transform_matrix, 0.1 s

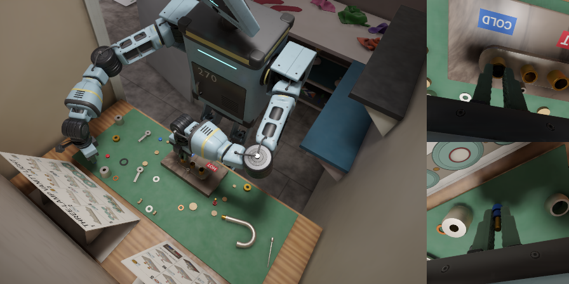R 576 -300 62, 0 0 -100, -22 -98 0, 11. L 344 16 95, 1 0 -100, 1 100 0, 16. Base. Camera 805 412 1058, -51 -28 -81, -57 82 7
right matrix: 0.976 -0.217 0.002 0.576 -0.217 -0.976 -0.003 -0.300 0.002 0.003 -1.000 0.062; gripper: 0.011
left matrix: -1.000 0.008 0.006 0.344 0.008 1.000 -0.001 0.016 -0.006 -0.001 -1.000 0.095; gripper: 0.016
base: 0.000 0.000 0.000

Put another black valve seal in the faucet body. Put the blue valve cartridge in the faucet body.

right matrix: 0.976 -0.218 0.002 0.576 -0.218 -0.976 -0.004 -0.300 0.003 0.003 -1.000 0.062; gripper: 0.000
left matrix: -1.000 0.008 0.005 0.344 0.008 1.000 0.000 0.016 -0.005 0.000 -1.000 0.094; gripper: 0.031
